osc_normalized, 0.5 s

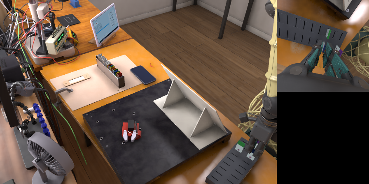R 522 31 87, 0 0 -100, -99 -11 0, 12. Base. Camera 1157 195 824, -46 -59 -67, -78 62 -1

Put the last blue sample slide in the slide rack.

[-0.003, -0.003, -0.002, 0.000, 0.000, 0.000, 1.00, 0.000, 0.000, 0.000]
